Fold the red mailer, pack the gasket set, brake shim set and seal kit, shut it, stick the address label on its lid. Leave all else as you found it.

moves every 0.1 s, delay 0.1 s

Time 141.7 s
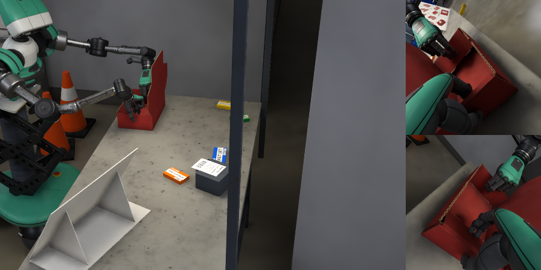C531 R428807798517598496517501599040t515519624i523575625m506574625r490540563l479539557e341781765 L439811855519598495522501597003t517465623i524447624m508447623r489457554l477458551e370774925

R501504496
R501503496
hold
R502502497
hold
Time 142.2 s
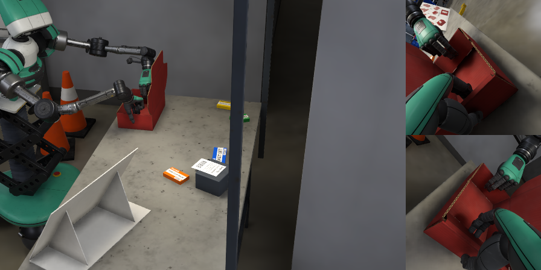C531 R428808797517598496517501599039t515520624i523575625m506574625r490540563l479539557e340781765 L439811855519598495522501597003t517465623i524447624m508447623r489457554l477458551e370774925

hold
R501501499
Rt500504499i500495499m500493499
hold
R502501500i500495500 L502501500500500500500
hold
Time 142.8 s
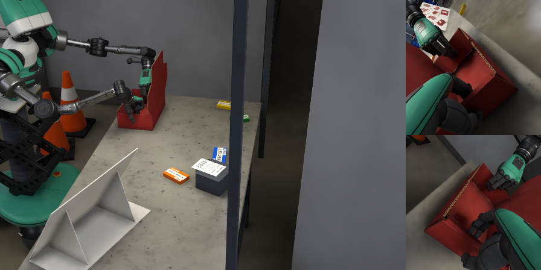C531 R428808797517598496517501599034t516523624i523573625m507572625r490540563l479539557e340781765 L439811855519598495522501597003t517465623i524447624m508447623r489457554l477458551e370774925

hold
Rt500503500i500497500m500495499
Ri500496500
Rm500494499 L499503501
R499501499t500504499i500496499 L498509502500500502500
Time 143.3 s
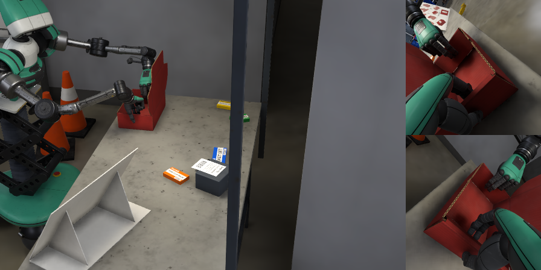C531 R428808797517598496517501599030t516525624i523570625m507569625r490540563l479539557e340781765 L439811854519598495522501597003t517465623i524446624m508447624r489457555l477458551e370774925

R498500498501500500500i500496499m499494499 L498515503500499503500
R498500497t500505499 L498516503501499503500
Rt501503500
Ri500497499
L498516503
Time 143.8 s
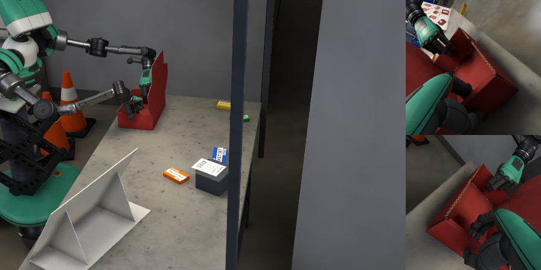C531 R427807796517598497517500599024t515528623i524568625m506566625r490540563l479539557e340781764 L439811854518598495522501598003t517465623i524446624m508447624r489456555l477458551e370774925

Rt500502500i499496500m500494499
hold
Rt500503499i500496499m500494498
Rt500505499i500495499m500493498r500501499
Rt501507499i500495499l500500499
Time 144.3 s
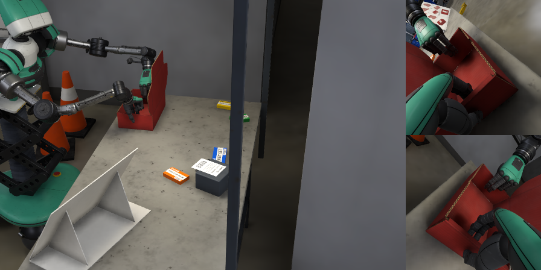C531 R427808796517598497517500599022t515528623i523566625m506565626r490540563l479539557e340781764 L439811854518598495522501598003t517465623i524446624m508447624r489457555l477458551e370774925

Rt501507499i499495499m500493498
Rt501509498i499494499m500492497r500500499
Rt501510498i499494499m500492497r500500498l500501499
Rt501511497i499494499m500492497l500501498
Rt501512497i500494499m499492497
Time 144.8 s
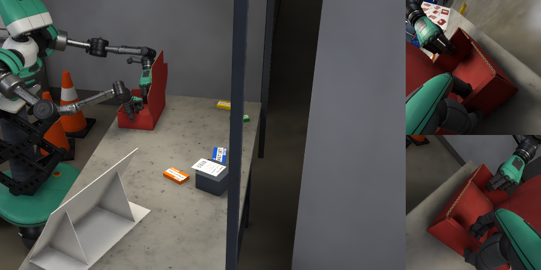C531 R427808796517598497517500599016t515531623i523562625m506561625r490541562l478540556e340781764 L439811854518598495522501598003t517465623i524446624m508447624r489457555l477458551e370774925

Rt501514496i500493498m499491497r499501498
Rt502515496i499492498m499490497
Rt502517495m500489496l500500499
Rt502519494i499491497m500489495r500500499
hold
Rt502521493i499490497m499488495r500501499l501501499
Rt502522492m499487494r500501499
Rt502523492r500501498l500501499
Rt503524491i498489496m499486494l500500499
Rt503525490m498486493l500500499
hold
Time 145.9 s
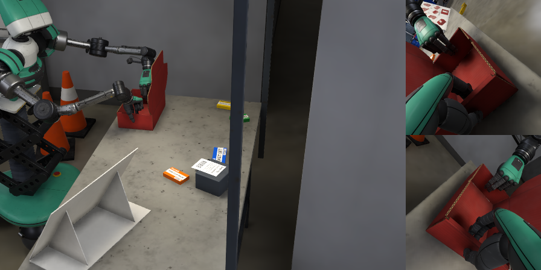C531 R427807796517598497517500599014t516531624i524560625m507560626r490543557l478541552e340781764 L439811854518598495522501598003t517465623i524446624m508447624r489457555l477458551e370774925

hold
R501502499507500499500
R501502498515500498500
R501502497520500497500t504527489i498487495m500485492r500501499l500500499
R501502497520500496500t504530487i498485494m500483491
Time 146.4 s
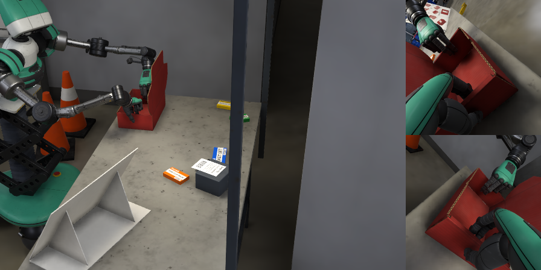C531 R427808796519598510517487598013t515532623i524560625m505560626r490543557l478541552e338783763 L439811854518598495522501598003t517465623i524446624m508447624r489457555l477458551e370774925

R501502497519500497500t505531486m499482490
R501503498517500497500i497484494m498481490
R501502500511500498500t505531486i496484493m499480489
R502502501t506531486i496483493m502479488
Rt507532485i497482492m503477487
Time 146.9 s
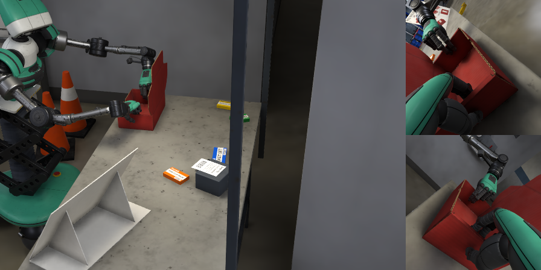C531 R427808795524591534515462591011t513534623i523561625m503561626r490543556l478541551e335788763 L439811855518598495522501598003t517465623i524446624m508447624r489457555l477458551e370774925

hold
hold
R503503502496500501500t506525489i499486494m501481489
R503504503491500502500t506521493i499488496m502483491
R503506504488500503500t505517495i499490497m501485492
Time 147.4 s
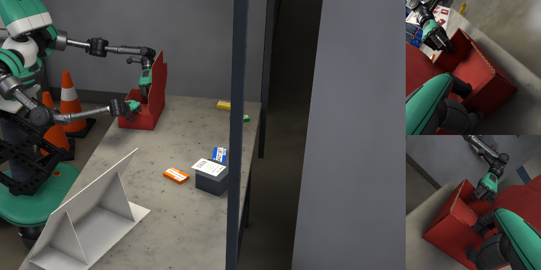C531 R427807795523592531515465593012t515534623i523561625m506561626r490543556l478541551e335788763 L439811855518598495522501598003t517465623i524446624m508447624r489457555l477458551e370774925

R502510504488500503500t503515496i499491497m498487493
R501513503488500503500t503514496i499493498m498488494
R502516502488501503500t503513496i500495498m499490495
R502520502490501503500t503512497
R502523501492500503500t502512496m500492497
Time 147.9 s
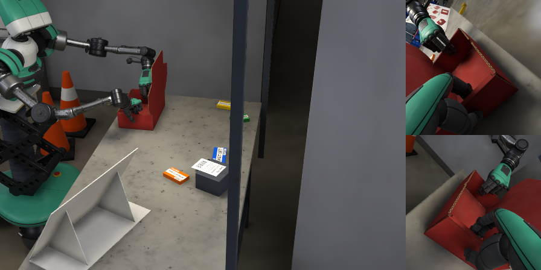C531 R427808796521597511517485597013t515531623i523560625m506559624r490543556l478541551e337785764 L438811855518598495522501598003t517465623i524446624m508447624r489457555l477458551e370774925

R501525500t501513497
R501523498t502513497m500493499
R501522498
R502521497m499492498
hold
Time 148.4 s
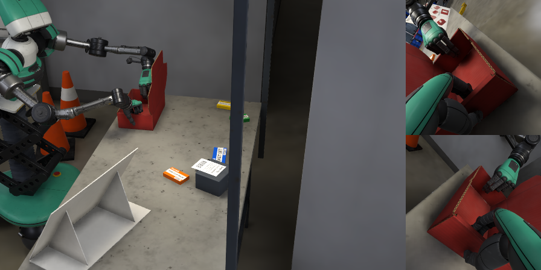C531 R427811797521597507516489598017t514528624i524561625m507560625r490544555l478541551e337785764 L438811855518598495522501598003t517465623i524446624m508447624r489457555l477458551e370774925

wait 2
R501515497t503523492i498490497m499488495r500499502l501500501
R501510497t505535485i497484494m499482492
R502506497t506538483i497482493m499481491r500499501
R502502497m499480490
hold
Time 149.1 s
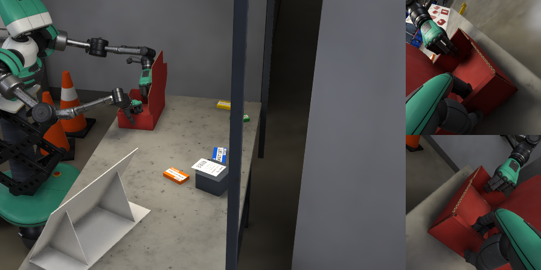C531 R427811797520598507516490598016t514530624i523561625m506560625r490543556l478541551e338785764 L438811855518598495522501598003t517465623i524446624m508447624r489457555l477458551e370774925

R502502498
hold
hold
R502509498500500506500
R503515498501500508500
